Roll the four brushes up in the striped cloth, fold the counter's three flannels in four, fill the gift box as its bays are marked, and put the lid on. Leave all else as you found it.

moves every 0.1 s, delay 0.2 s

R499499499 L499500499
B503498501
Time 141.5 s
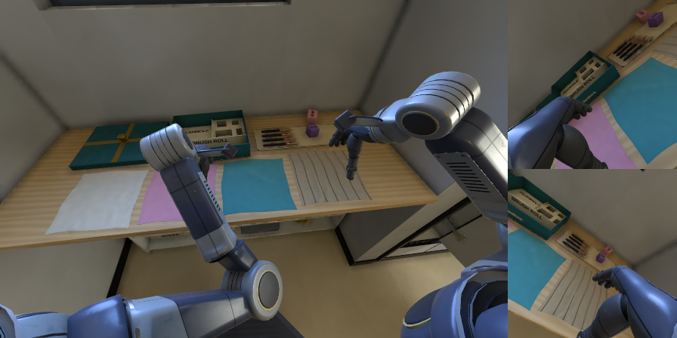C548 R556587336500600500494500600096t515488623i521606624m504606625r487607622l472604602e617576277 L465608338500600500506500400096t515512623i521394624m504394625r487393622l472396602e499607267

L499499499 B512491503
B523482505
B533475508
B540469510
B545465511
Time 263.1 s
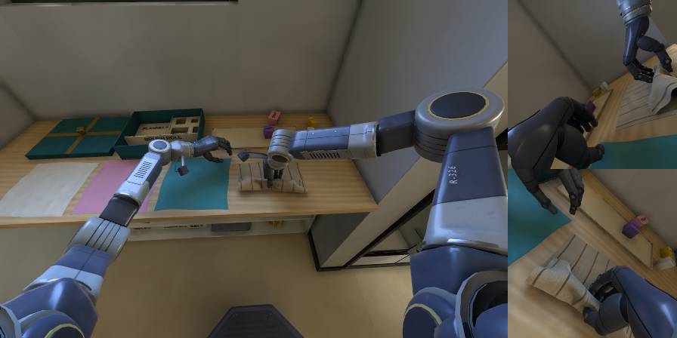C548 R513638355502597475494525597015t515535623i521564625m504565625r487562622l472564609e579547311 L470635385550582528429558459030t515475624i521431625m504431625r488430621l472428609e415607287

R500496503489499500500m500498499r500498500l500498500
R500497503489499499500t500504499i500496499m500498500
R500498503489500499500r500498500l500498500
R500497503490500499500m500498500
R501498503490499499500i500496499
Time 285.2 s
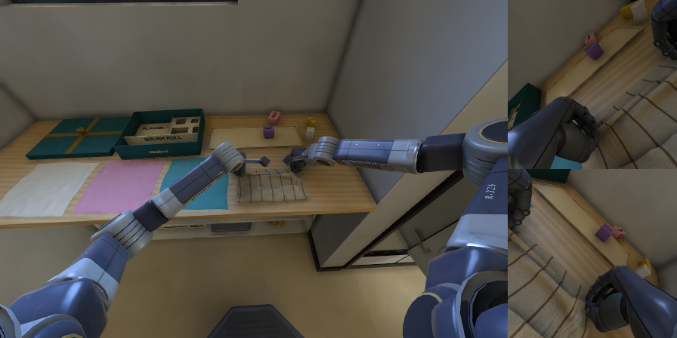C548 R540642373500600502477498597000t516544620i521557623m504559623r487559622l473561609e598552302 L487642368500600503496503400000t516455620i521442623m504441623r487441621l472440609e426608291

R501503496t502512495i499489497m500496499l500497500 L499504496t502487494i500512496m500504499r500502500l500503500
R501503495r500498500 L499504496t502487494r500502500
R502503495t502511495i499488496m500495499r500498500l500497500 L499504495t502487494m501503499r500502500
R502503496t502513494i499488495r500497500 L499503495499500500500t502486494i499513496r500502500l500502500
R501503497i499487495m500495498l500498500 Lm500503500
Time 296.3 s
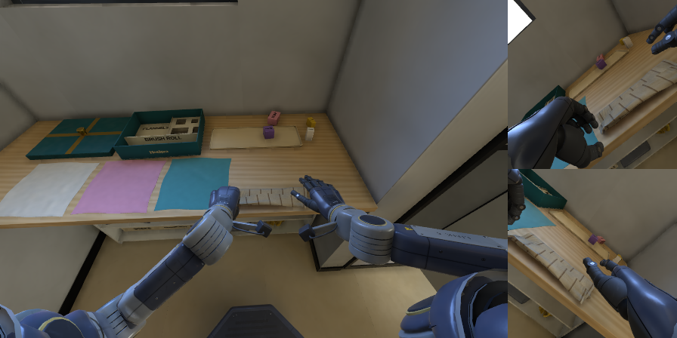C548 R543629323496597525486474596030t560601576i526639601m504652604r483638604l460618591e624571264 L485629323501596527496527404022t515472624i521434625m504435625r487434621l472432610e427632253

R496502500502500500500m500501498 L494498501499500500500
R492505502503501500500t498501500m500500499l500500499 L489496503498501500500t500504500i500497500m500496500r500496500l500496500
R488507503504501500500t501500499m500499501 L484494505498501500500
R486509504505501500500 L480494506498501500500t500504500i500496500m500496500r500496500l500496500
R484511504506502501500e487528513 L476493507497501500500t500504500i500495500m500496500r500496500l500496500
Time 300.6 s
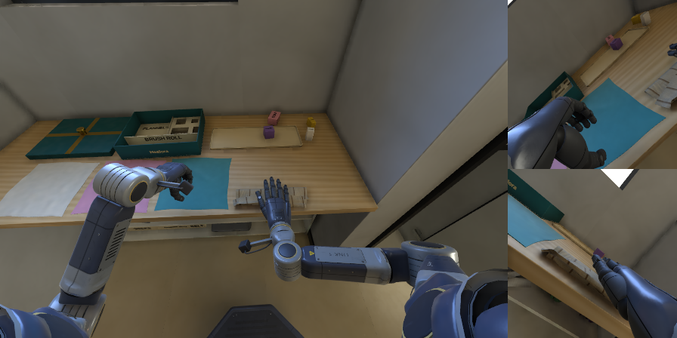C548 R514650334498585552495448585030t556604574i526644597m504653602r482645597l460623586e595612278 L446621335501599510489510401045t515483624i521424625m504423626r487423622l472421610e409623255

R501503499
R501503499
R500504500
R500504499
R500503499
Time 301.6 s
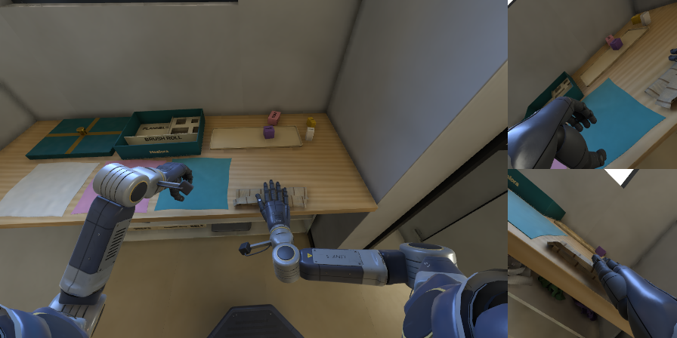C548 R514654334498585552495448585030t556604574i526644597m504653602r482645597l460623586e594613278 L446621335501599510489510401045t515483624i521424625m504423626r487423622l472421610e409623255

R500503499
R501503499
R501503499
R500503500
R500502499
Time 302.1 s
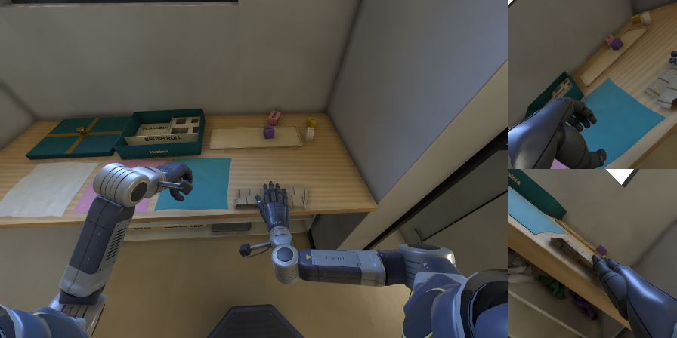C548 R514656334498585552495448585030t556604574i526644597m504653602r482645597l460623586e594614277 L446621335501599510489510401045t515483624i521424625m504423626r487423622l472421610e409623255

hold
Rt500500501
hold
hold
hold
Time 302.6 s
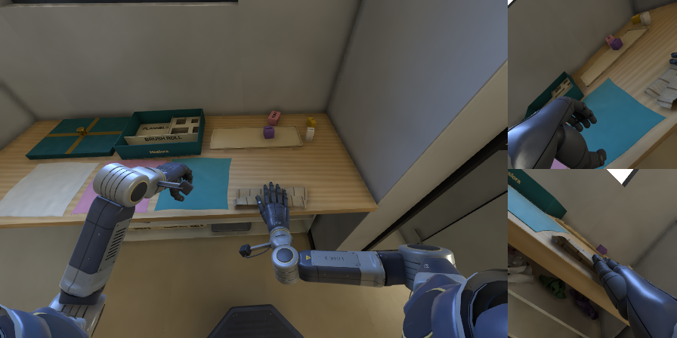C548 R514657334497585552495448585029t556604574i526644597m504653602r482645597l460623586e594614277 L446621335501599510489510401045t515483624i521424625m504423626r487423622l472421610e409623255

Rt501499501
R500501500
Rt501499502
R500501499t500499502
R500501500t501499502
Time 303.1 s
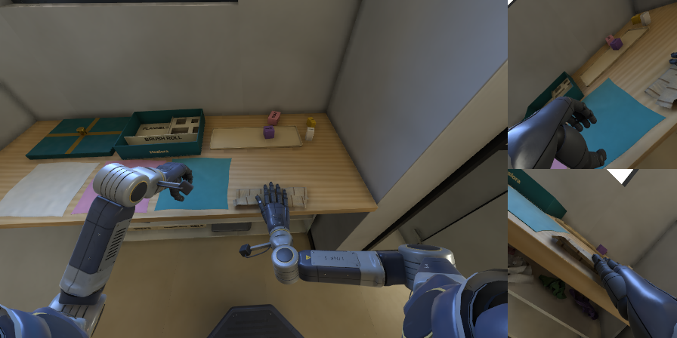C548 R514657334497585552496448585029t556604574i526644597m504653602r482645597l460623586e594614277 L446621335501599510489510401045t515483624i521424625m504423626r487423622l472421610e409623255

R500501502t498500502
R500501504t499499502
R500502505t500499502
R501502507t501498502
R501501508
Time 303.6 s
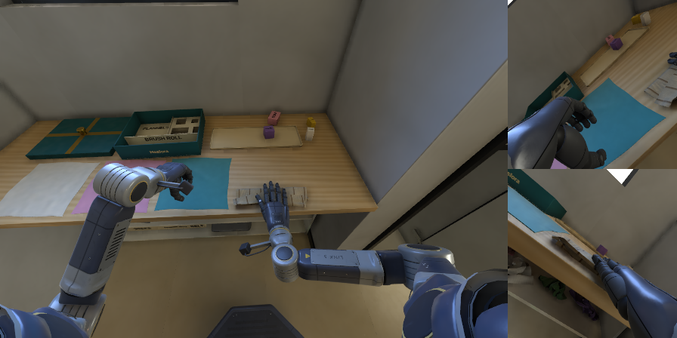C548 R513657336497585552496448585029t555604574i526644597m504653602r482645597l460623586e594614278 L446621335501599510489510401045t515483624i521424625m504423626r487423622l472421610e409623255

R500502508
R500502508
R500502508
R500502508
R499502508
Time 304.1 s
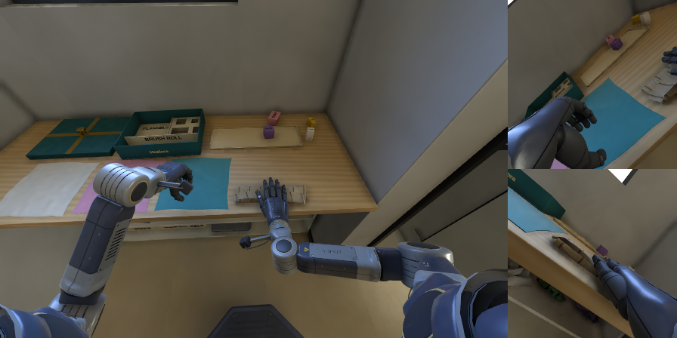C548 R513657340497585552496448585029t555604574i526644597m504653602r482645597l460623586e593614278 L446621335501599510489510401045t515483624i521424625m504423626r487423622l472421610e409623255

R499502508
R500502509t502498503
R500502509
R499502508
R500502508
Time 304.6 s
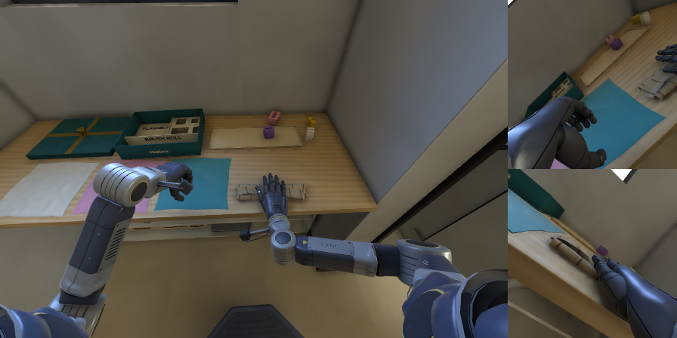C548 R513657345497585552496448585030t556604575i526644597m504653602r482645597l460623586e592614280 L446621335501599510489510401045t515483624i521424625m504423626r487423622l472421610e409623255

R500502509t502498502
R500501509
R500501508t502498501
R500502508t502498501
R500502507t501499501
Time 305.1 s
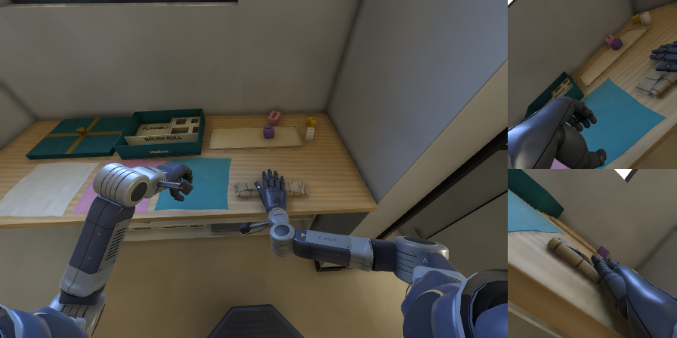C548 R513656350497585552496448585030t556603575i526644597m504653602r482645597l460623586e591613281 L446621335501599510489510401045t515483624i521424625m504423626r487423622l472421610e409623255

R499501506t502499501
R499501506
R500501505
Rt500500501
hold
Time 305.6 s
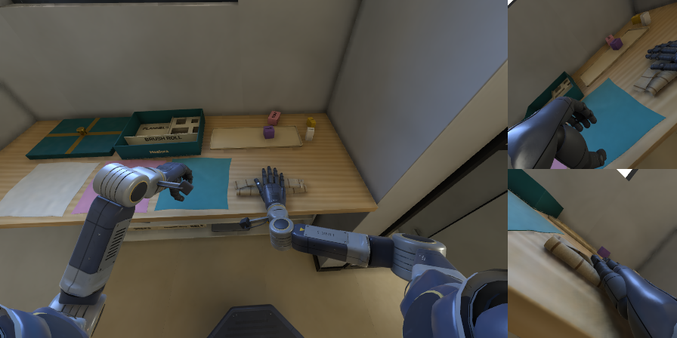C548 R513656354497585552496448585030t557603575i526644597m504653602r482645597l460623586e590613283 L446621335501599510489510401045t515483624i521424625m504423626r487423622l472421610e409623255

R500501500t499500500
Rt498501500
Rt499500500
hold
Rt501500500
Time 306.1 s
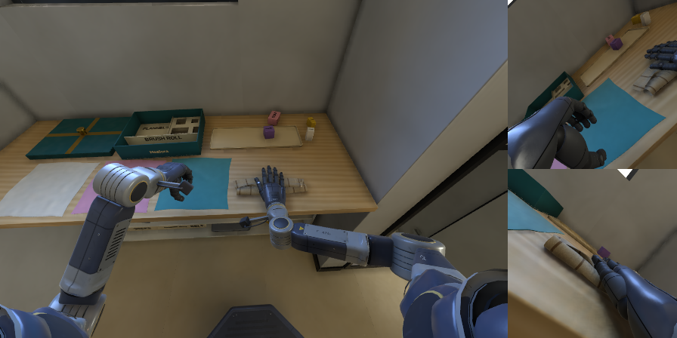C548 R512656354497585552495448585030t555604575i526644597m504653602r482645597l460623586e590613283 L446621335501599510489510401045t515483624i521424625m504423626r487423622l472421610e409623255

hold
hold
hold
hold
R501501500
R501502502
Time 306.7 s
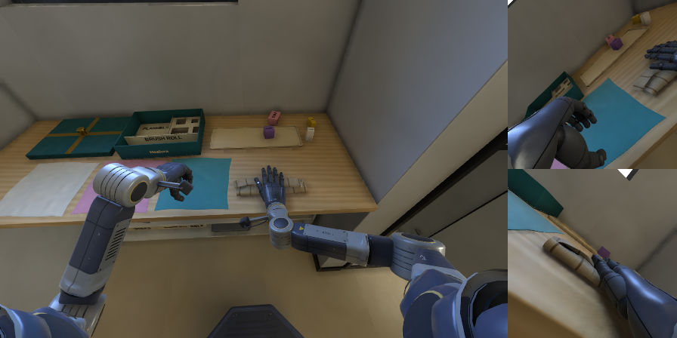C548 R512656354497585552495448585030t556604574i526644597m504653602r482645597l460623586e590613283 L446621335501599510489510401045t515483624i521424625m504423626r487423622l472421610e409623255

R500502504
R500502505499500500500
R500502506
R500502508
R500502508499500499500t500499501
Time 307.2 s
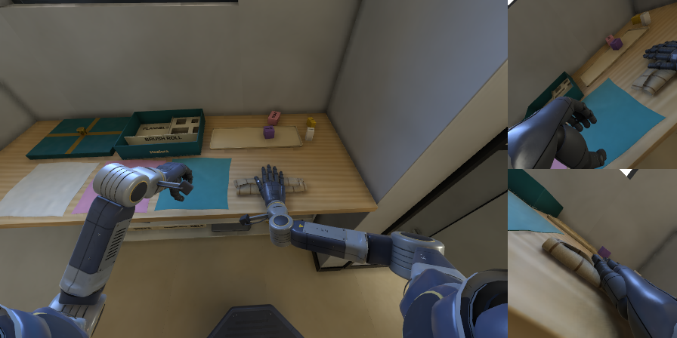C548 R512656356497586551496449586029t556604574i526644597m504653602r482645597l460623586e590613284 L446621335501599510489510401045t515483624i521424625m504423626r487423622l472421610e409623255

R500502508
R500503508
R500503507499500499500
R499502507t499500500
R499502508
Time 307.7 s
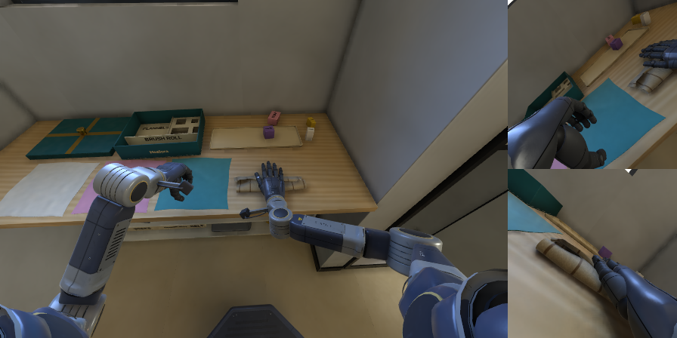C548 R512656360497587550496450587030t555604575i526644597m504653602r482645597l460623586e589612285 L446621335501599510489510401045t515483624i521424625m504423626r487423622l472421610e409623255

R499501508500500499500t501500500
R499501507
R499502507500500499500
R500502507499500499500t501500500
R501501506
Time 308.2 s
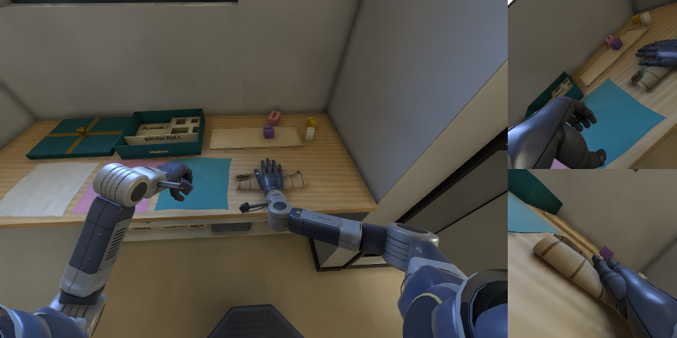C548 R512656365497587548495452587029t555604575i526644597m504653602r482645597l460623586e587611288 L446621335501599510489510401045t515483624i521424625m504423626r487423622l472421610e409623255

R500501504
R500501503t501500500
hold
hold
Rt498501500
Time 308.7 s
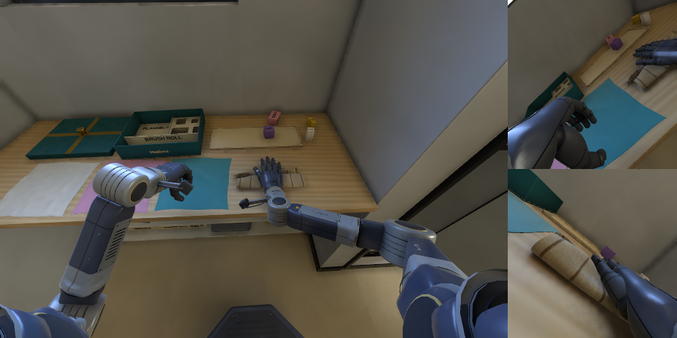C548 R512656367498588547495453588030t557603574i526644597m504653602r482645597l460623586e586610289 L446621335501599510489510401045t515483624i521424625m504423626r487423622l472421610e409623255

R500499499500500500500t497501500
R501497499t496501500
R501494499t499500500
R501489497t501500500
R501484495
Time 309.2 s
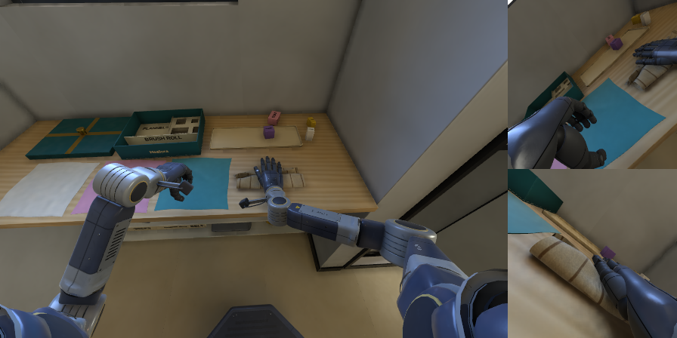C548 R512655367498588547495453588029t554604574i526644597m504653602r482645597l460623586e587610289 L446621335501599510489510401045t515483624i521424625m504423626r487423622l472421610e409623255

R501484491501500500500
R501485487502500500500
R501488483t501500500e506499496
R502491481501500500500e507499495
R503493480502500500500e506502493
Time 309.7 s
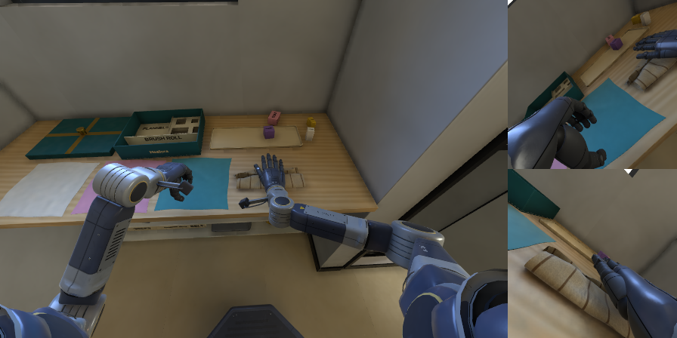C548 R512647361497587549495451587029t556604574i526644597m504653602r482645597l460623586e590609287 L446621335501599510489510401045t515483624i521424625m504423626r487423622l472421610e409623255

R502493480e505503492
R502493482501500500500t498501500e504502493
R502494484501500500500e504501494
R501496487e503501496
R501497490501500500500t500499500
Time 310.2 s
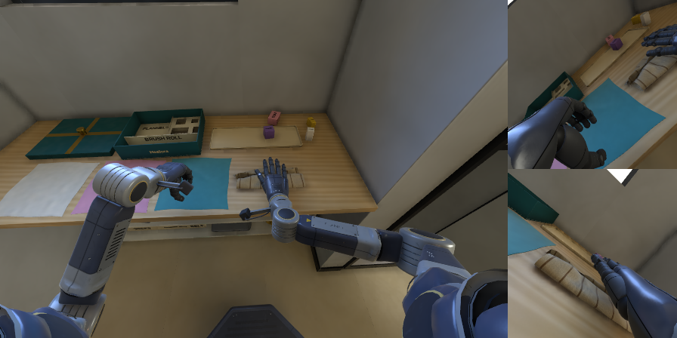C548 R513644352497586551495449586029t556604574i526644597m504653602r482645597l460623586e593610283 L446621335501599510489510401045t515483624i521424625m504423626r487423622l472421610e409623255

R501498494t501499500
Rt501500500
R500499499
hold
Rt499500500 L501500499t500501500i500498500m500499500r500498500l500498500
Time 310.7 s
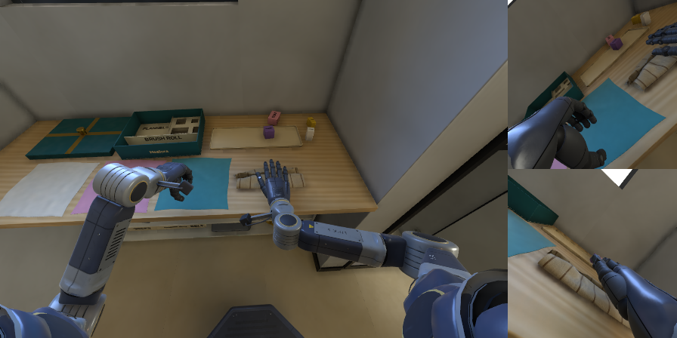C548 R514643349497585552495448585030t557604574i526644597m504653602r482645597l460623586e594610282 L446621335501599510489510401045t515483624i521424625m504423626r487423622l472421610e409623255

R502498500498501500500 L505500502498501500500
R504496501495501500500 L511500507497501500500t500503500i500497500m500497500r500497500l500497500
R505495501493500500500 L516500512496501501500
R506494502492500500500 L520500514494502501500t500503500i500497500m500497499r500497500l501497500
R508492502490501500500 L523500516493502501500t500503500i500497500m500497499r500497500l501497500
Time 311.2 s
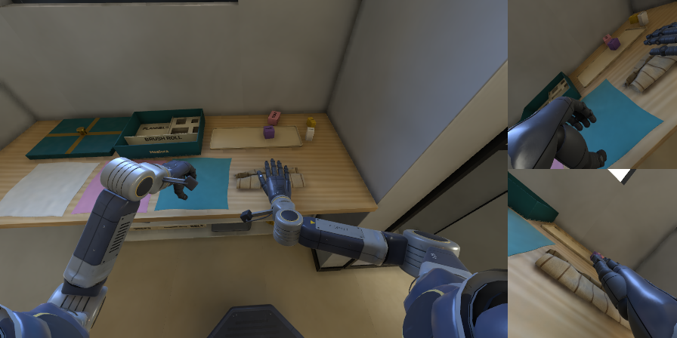C548 R515642349498589546496454589030t555604574i526644597m504653602r482645597l460623586e595609283 L451621338501600506488506401050t515485624i521421625m504421626r487420622l472418610e408620262

R508491502489501500500 L525500518493502501500m500498500
R508491502489501500500 L526500519493503502500t501504500i500496500m500496500r500496500l500496500
R509492502489501499500e503486511 L526500519493503502500r500497500l500498500
R509492503489501499500 L526500518492502501500t500505500i500495500m500495500r500495500l500498500
R509491503489501500500 L526500518492502501500t500503500i500498500m500498500r500498500l500498500
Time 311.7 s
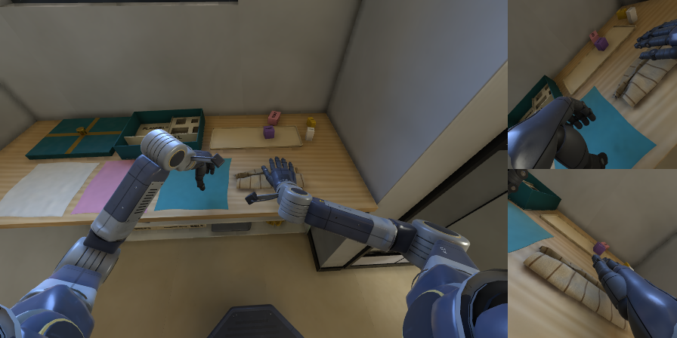C548 R520638350499596527497473596030t555604574i526644597m504653602r482645597l460623586e596603287 L464622348498600491483491402059t515490624i521416625m504416625r487415622l473413610e412610282

R508492502488501500500 L526501518493503501500t500505500i500495500m500495500r500495500l500496499
R508492502488502500500 L526501518493503501500t500503500i500498500m500498500r500498500e519479525
R508493502488502500500 L525503516493502501500t500504500i500496500m500497500r500496500l500497499
R507494501486501500500 L523506513493501501500
R507495501485500500500 L522508510493501502500
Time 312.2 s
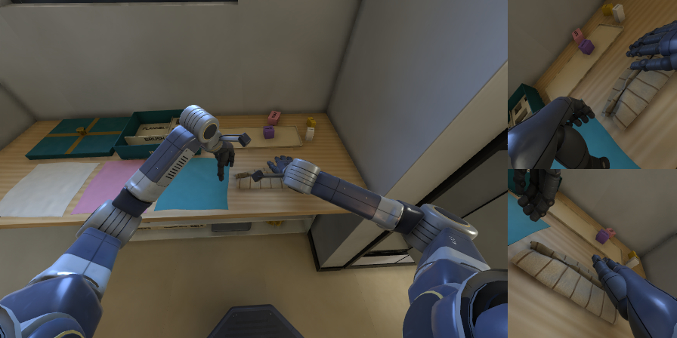C548 R524634351500600504500496600030t555604574i526644597m504653602r482645597l460623586e596597292 L478623358495597476479475405069t515495624i521411625m504411625r487411622l473409609e423599297

R507495502485500500500 L522509508494502502500
R506496501484501500500e495487513 L522510508494502501500
R505497501485501500500 L522511508493501501500
R504500500488501500500 L518512506495501501500
R504504499491500500500 L512513503497501501500
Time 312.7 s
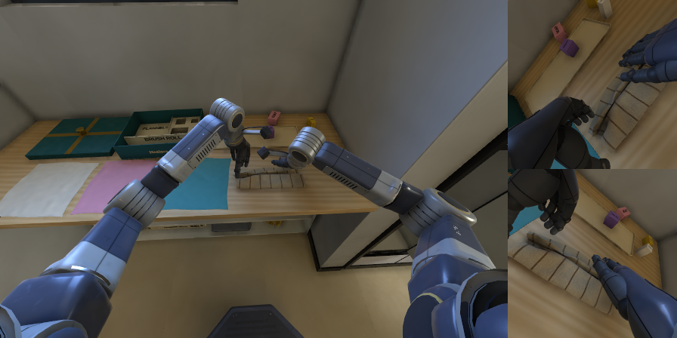C548 R527632351500597477501523597030t555604574i526644597m504653602r482645597l460623586e594592297 L490628362491593464477463410072t515497624i522409625m504410625r487409622l472408608e434594303

R502509498495500500500 L506514500498500501500
R500511498 L501513497
R500508498 L499508497
hold
hold
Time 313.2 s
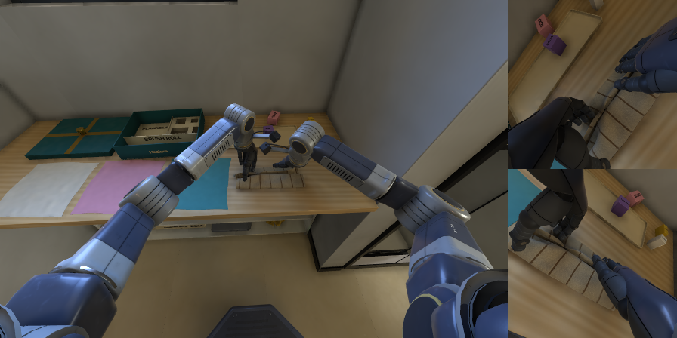C548 R529636350499594466501534594030t555604574i526644597m504653602r482645597l460623586e593592298 L494635363489590459477457412072t515497624i522409625m504410625r487409622l472408608e442593304

hold
R499500499 L499501499
R499501499 L499502499
R499502499 L499502499
R500503499 L499502499
R500503499 L500503498
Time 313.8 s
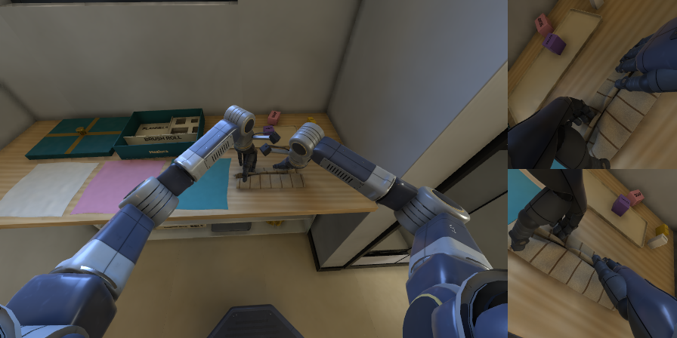C548 R529637350499594466501534594030t555604574i526644597m504653602r482645597l460623586e592593298 L494636363489591459477457412072t515497624i522409625m504410625r487409622l472408608e442593304

R500502499 L500503498
R499502499 L499503499
L499502499
hold
R500500500 Li499499500
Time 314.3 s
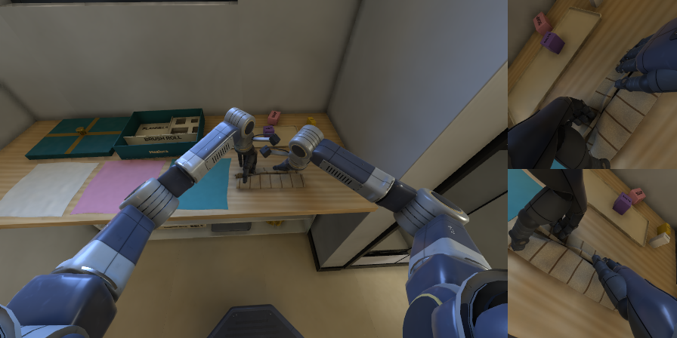C548 R529638350499594466501534594030t555604574i526644597m504653602r482645597l460623586e592594297 L494637363489591459477458412071t515497624i521410625m504410625r487409622l472408608e442594304

R500500501 L499501500
R500500501 L500501502
R500500503 L500501504
R501499504 L501501505
R501499504 L501501505i500497500m500499500
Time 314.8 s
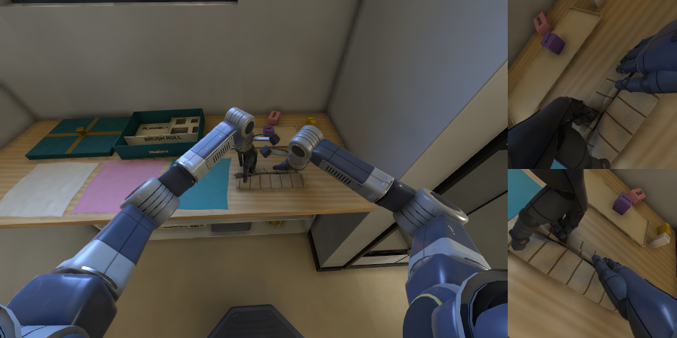C548 R529639352500594466501534594030t555604574i526644597m504653602r482645597l460623586e592594298 L495637365490591459477458412071t515497624i521412625m504410625r487409622l472408608e443593304

R501500505 L501501506i500496500
R501500506 L501501506i501495500
R501499505 L501501506m500498501
R501499505 L501501507i501494500
R501500505e498495504 L501501507m501498501
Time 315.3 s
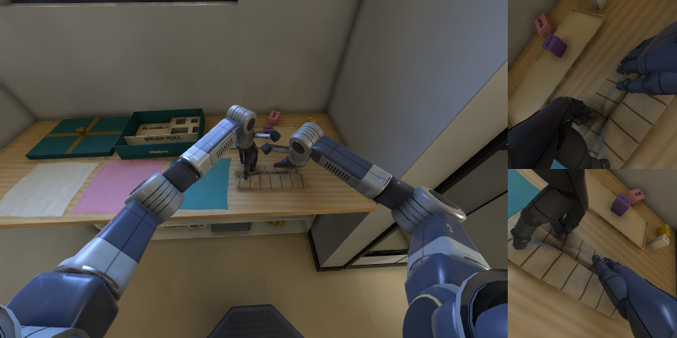C548 R530638355500594466501534594030t555604574i526644597m504653602r482645597l460623586e591593299 L496637369490591459477458412071t515497624i521412625m504410625r487409622l472408608e446591306

R501500505 L502501506
R501500505 L501501506i500495500
R501499505 L501502506i500495500
R501500504 L501502505
R500500503 L500502503
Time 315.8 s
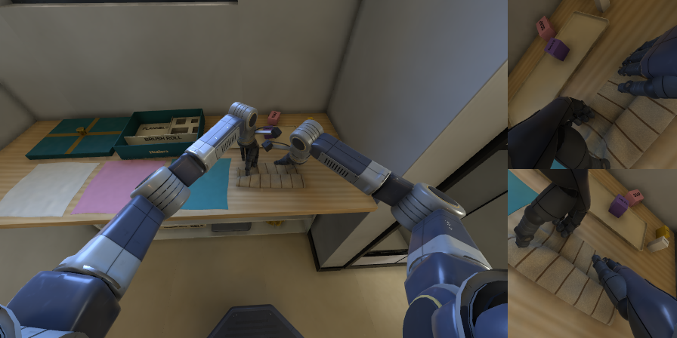C548 R531638358500594466501534594030t555604574i526644597m504653602r482645597l460623586e591591300 L497637373490591459477458412072t515497624i521411626m505410626r487409622l472408608e451587307

R500499502 L500502502i500494499m499498500
L500502501
R500500500
Li500494499m500499499
hold
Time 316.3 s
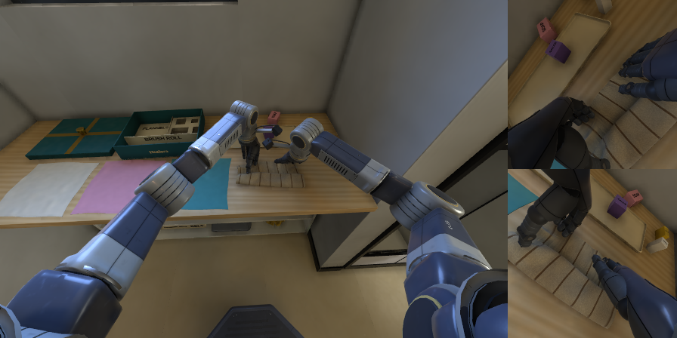C548 R531639359499594466501534594030t555604574i526644597m504653602r482645597l460623586e590591300 L497637375490591459477458412072t515497624i521410626m504409626r487409622l472408608e452585308

R499499499 L498501498
R499495498502500500500 L498495498
R499490497505500500500 L497489497t500498500i500497499r500502500l500501500
R498486495507500500500 L495481494501500500500t500499500i500503500m500501500r500501500l500499500
R496486492509499499500 L491477491t500497500i500505500m500504500r500503500l500502501e483498500
R493493489512499499500 L483482486504499499500i500503501m500501501r500504500l500504501
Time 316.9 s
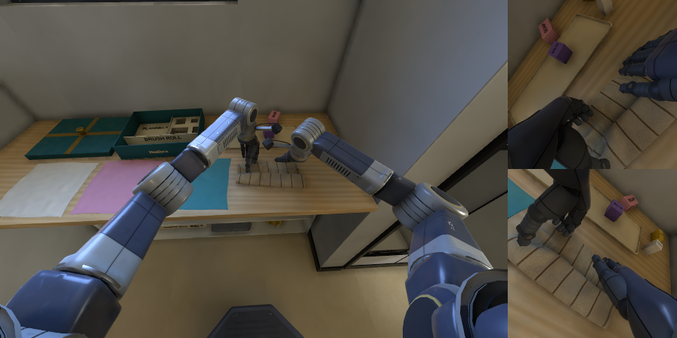C548 R531635358499596472501528596030t555604574i526644597m505653602r482645597l460623586e592591298 L496633373489591460477458412074t515496624i521406625m504409625r487410622l472409608e450585307

R490501489513500500500 L476488481506498498500t500490500i500505500m500502500r500505500
R489504488513500500500e505510490 L473491478507498498500t500499500i500502500m500501500l500503500
R488505488513499500500e504509491 L472492478507498498500t500491500i500506500m500504500r500503500l500502500
R489506488513499500500 L473492478507499498500t500498500r500503500l500503500
R489507488513500500500 L474492479507499499500t500496500i500506500m500505500r500505500l500505500
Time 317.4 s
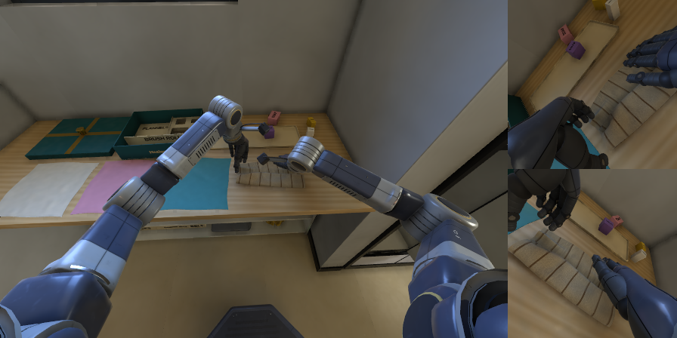C548 R526635354500600496500504600030t555604574i526644597m505653602r482645597l460623586e596595293 L484626364493595470479470407063t515490624i521412625m504412625r487415622l472414609e431595301

R489507487513500500500 L475492479507498499500t500498500i500505500m500505500
R489507488513499500500 L474493479507498498500t500496500i500505500m500505500r500505500l500504500
R489508489513499500500 L473494480507499498500i500505500m500505500e476514477
R490510489513500499500 L473495480507499499500i500504500m500505500e477513476
R489513490512500499500 L472496481507498499500t500495500i500503500m500501500e481515473
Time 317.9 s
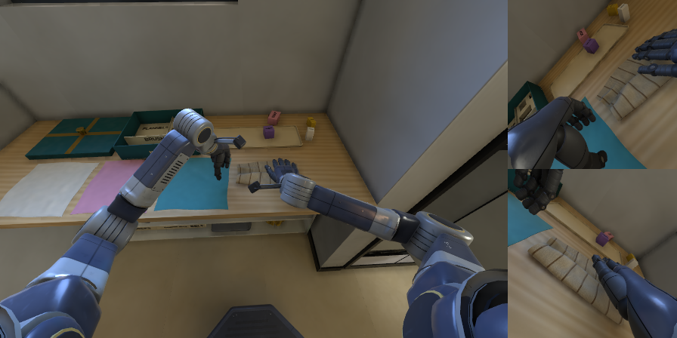C548 R520639349500598522499478598030t555604574i526644597m505653602r482645597l460623586e596604287 L470622354497599485481484403049t515484624i521421625m504419625r487422622l472420609e416605289

R490515491512500500500 L471498482507498499500t500499500i500501500m500502500e484517469
R490517492513500500500 L471499482508499499500t500495500i500503500e486518466
R491518493512500500500 L472500482507499499500t500502500i501500500e489518465
R492518494509500500500 L476500484506499499500i500499500e493516468
R495519495506500500500 L481500486506499499500i500499500e497514472
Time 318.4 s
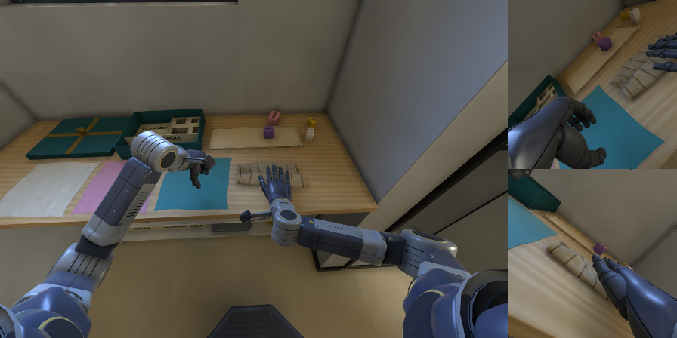C548 R514648345500590544499456590030t555604574i526644597m505653602r482645597l460623586e592612282 L454622344500600499484499401042t515480624i521425625m504423625r487422622l472420609e407615271

R498518497504500500500 L487500489504499499500
R500514499 L493499492502500500500
R501508500 L497499496
hold
R500500499
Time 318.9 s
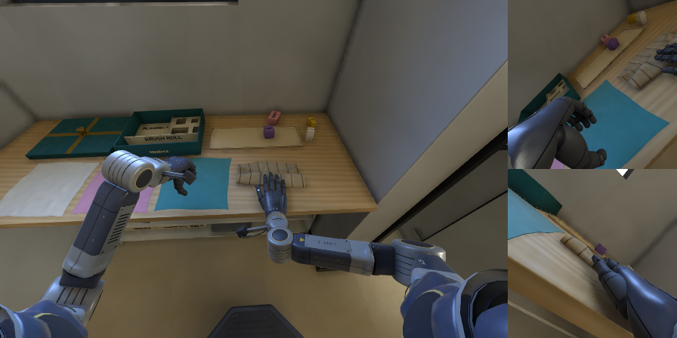C548 R513656344500587550499450587030t555604574i526644597m505653602r482645597l460623586e590615280 L448621340501600506485506401045t515483624i521423625m504423625r487422622l472420609e407620261

hold
hold
R501500499
R501502499
hold
R500501499
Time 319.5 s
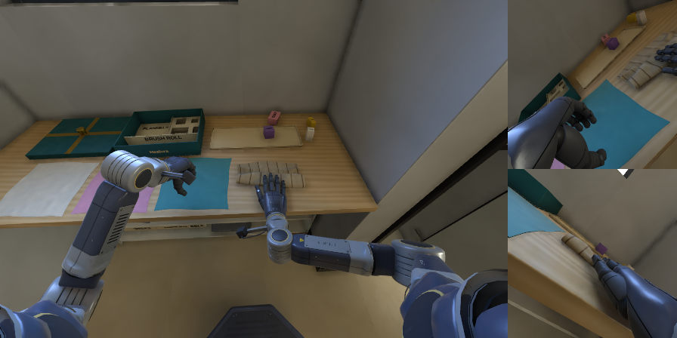C548 R513656344500587550499450587030t555604574i526644597m505653602r482645597l460623586e590615280 L448621340501600506485506401045t515483624i521423625m504423625r487422622l472420609e407620261

R500501499
R500502499
hold
hold
Ri501499501
